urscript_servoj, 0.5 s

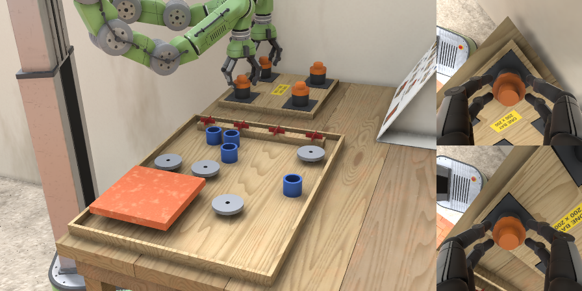R joints -29 20 25 72 110 160 120, 507 44 877, 0 -1 -100, 94 33 0, 58, tips 19 -37 146, 18 37 146, -18 36 147, -18 -36 146. L joints 3 16 49 42 129 136 -33, 597 232 877, 0 0 -100, 93 36 0, 56, tips 19 36 146, 18 -36 146, -18 -37 146, -18 37 147. Torso joints 689. Base. Camera 425 -1656 1515, -1 89 -46, 100 -2 -5
servoj([-0.5144, 0.3425, 0.4398, 1.2581, 1.9118, 2.7862, 2.0925]) # right
rq_move(137) # right
set_thumb([0.019, -0.037, 0.146]) # right
set_index([0.018, 0.037, 0.146]) # right
set_middle([-0.018, 0.036, 0.147]) # right
set_ring([-0.018, -0.036, 0.146]) # right
servoj([0.0605, 0.2811, 0.8503, 0.7351, 2.2458, 2.3730, -0.5836]) # left
rq_move(143) # left
set_thumb([0.019, 0.036, 0.146]) # left
set_index([0.018, -0.036, 0.146]) # left
set_middle([-0.018, -0.037, 0.146]) # left
set_ring([-0.018, 0.037, 0.147]) # left
set_torso([0.689])
set_base([0.000, 0.000, 0.0000])

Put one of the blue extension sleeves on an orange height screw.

servoj([-0.5039, 0.2389, 0.8145, 1.0108, 1.8255, 2.8792, 1.9606]) # right
rq_move(139) # right
set_thumb([0.018, -0.036, 0.146]) # right
set_index([0.018, 0.036, 0.146]) # right
set_middle([-0.018, 0.035, 0.147]) # right
set_ring([-0.018, -0.034, 0.146]) # right
servoj([0.0594, 0.2857, 0.9769, 0.6730, 2.1462, 2.5078, -0.6831]) # left
rq_move(131) # left
set_thumb([0.019, 0.039, 0.146]) # left
set_index([0.018, -0.039, 0.146]) # left
set_middle([-0.018, -0.040, 0.146]) # left
set_ring([-0.018, 0.039, 0.146]) # left
set_base([0.000, 0.000, 0.0001])
